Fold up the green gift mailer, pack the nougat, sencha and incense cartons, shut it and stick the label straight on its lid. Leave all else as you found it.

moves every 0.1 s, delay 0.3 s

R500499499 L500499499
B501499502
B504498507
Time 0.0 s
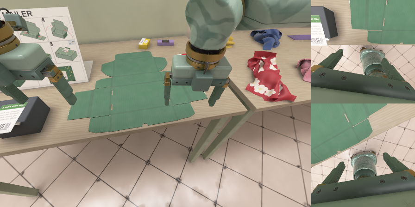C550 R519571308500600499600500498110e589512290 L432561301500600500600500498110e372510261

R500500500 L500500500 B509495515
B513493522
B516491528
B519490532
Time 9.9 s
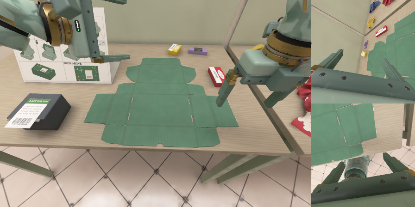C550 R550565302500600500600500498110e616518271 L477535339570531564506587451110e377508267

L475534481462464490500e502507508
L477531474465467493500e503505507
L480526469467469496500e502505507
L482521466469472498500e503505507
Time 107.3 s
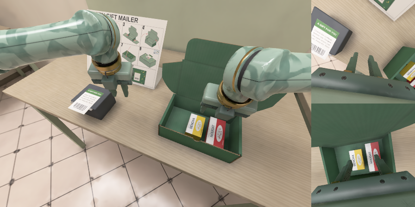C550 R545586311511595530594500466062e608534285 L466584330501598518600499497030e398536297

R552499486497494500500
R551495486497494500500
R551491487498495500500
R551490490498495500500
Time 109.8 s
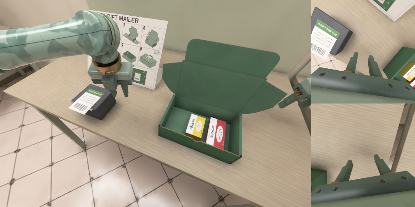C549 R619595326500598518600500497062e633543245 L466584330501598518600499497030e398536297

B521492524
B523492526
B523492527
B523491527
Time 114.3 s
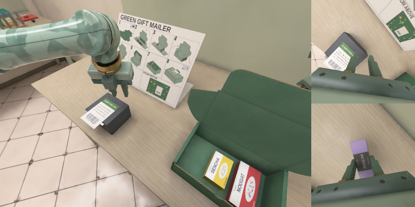C550 R624596336497599517597499526039e630544254 L466583330501598517600499497030e398536297

R486499500
R498499499
hold
hold
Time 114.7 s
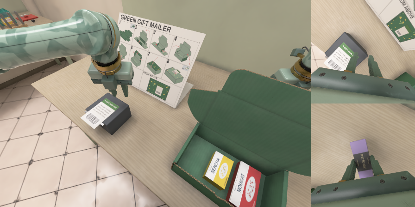C550 R606595337501599517600499499039e628543258 L466583330501598518600499497030e398536297

hold
B499501497
B494503488
B486506474
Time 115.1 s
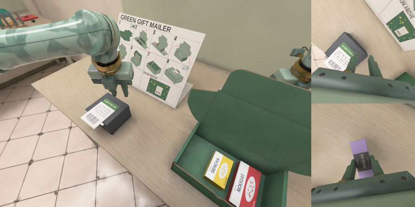C550 R606595337500599517600500498039e628543258 L466583330501598518600499497030e398536297

R501498498501500500500 B479510461
B473513449
B468516438
B464518430
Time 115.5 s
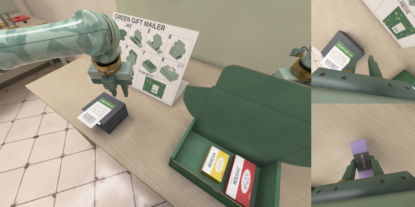C550 R606595337501599517600500498039e628543261 L466584330501598517600499497030e397536296

B461520425
B459521423
R499499499 B460521423
B462520425
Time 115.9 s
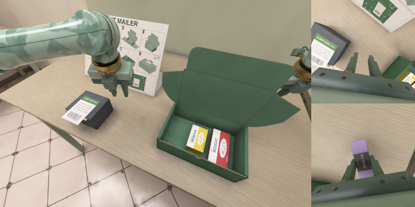C550 R606595337500598517600500498039e627543264 L466584330501598517600499497030e396536296

B464518431
B468516439
B473513450
B480510462
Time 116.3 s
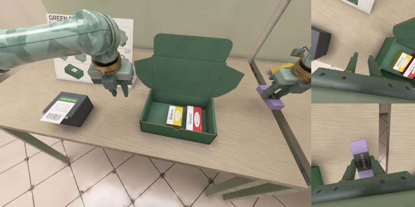C550 R606595337500598518600500498039e627543264 L466583330501598518600500497030e396536296

B487506475
hold
hold
hold
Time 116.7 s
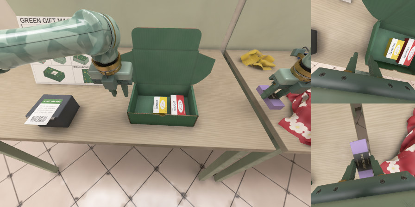C549 R606595337500598518600500498039e628543260 L466583330501598518600500497030e397536297

hold
hold
hold
hold
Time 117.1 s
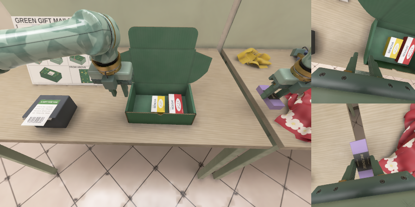C550 R606595337501598517600500498039e628543258 L466584330501598517600499497030e398536297

R478496498 L479496499
R456492496 L459493497
R444490495 L447494496
R445490496 L447498497499500500500
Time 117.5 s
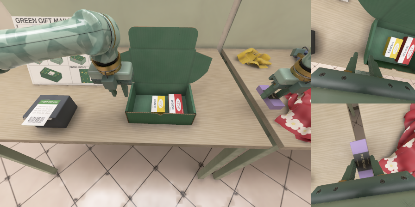C550 R605595337501598517600500498039e628543258 L466583330501598517600499497030e398536297

R446492496 L449504498
R446491496 L454508497
R446491496 L470507497
R446491496
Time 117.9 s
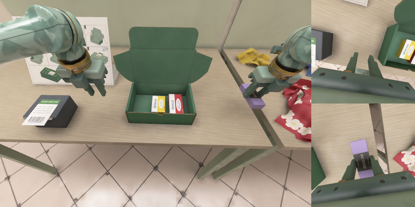C550 R583591335501598518600499498039e625542265 L445582329501598518600499497030e383537286

R447492496
R447492497
R445493498 L500499500
R445494499
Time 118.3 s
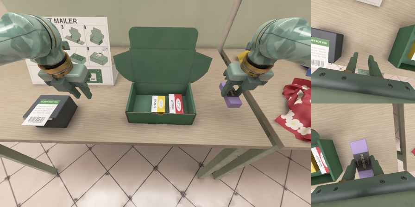C550 R561588333501598517600499498039e617539276 L434584328501598517600500497030e375539278

R446496502
R446497503
R446498505501500501500
R446499506
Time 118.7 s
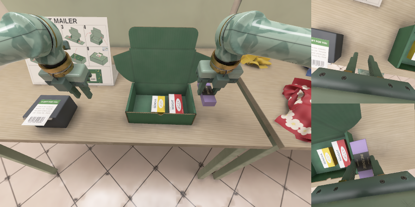C550 R538585333501599517600499498039e604535288 L435584329501598517600500497030e375539278

R446499507
R446499507
R446499507
R446501507
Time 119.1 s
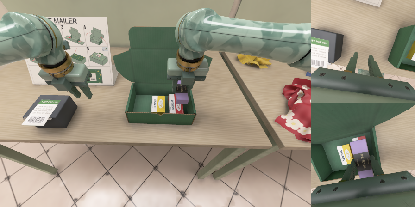C550 R515585335501599517600499497039e585532298 L435584329500598517600500497030e376539278

R448505507
R453508506
R471506503
R489502501
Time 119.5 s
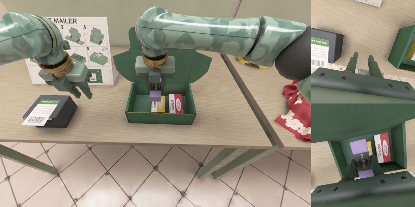C550 R495585337501599517600499497039e563531303 L435584329500598517600500497030e376539278

hold
R502499501500501500500
R501500500
hold
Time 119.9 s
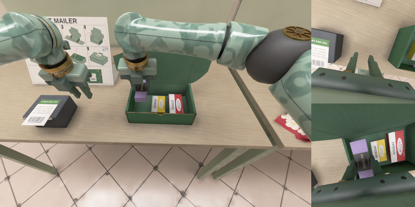C550 R482588339500598517600500498039e550533303 L435584329501598517600500497030e376539278

R500503499
R499519500
R497538500
R497549500
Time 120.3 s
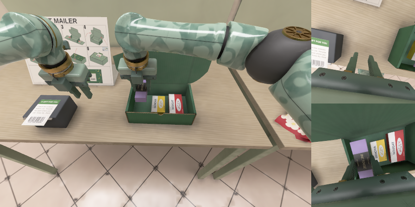C550 R482588339501598517600500497039e550533303 L435584329501598517600500497030e376539278

R499547499
R500536499
R500522499501499500510
R500510500500499500507
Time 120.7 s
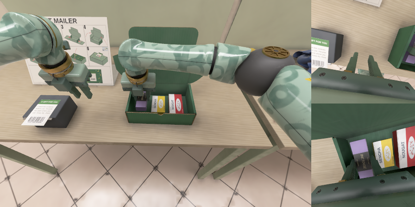C550 R482604339501599517600499496039e549541303 L435584328501598517600500497030e376539278

hold
hold
hold
hold
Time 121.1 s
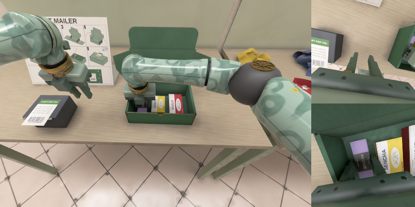C550 R482612339501599517600499497046e548548303 L435584329501598517600500497030e376539278

hold
hold
R501499499
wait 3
R500477499 L507489508500512500505
R500454499 L513479516499525500510
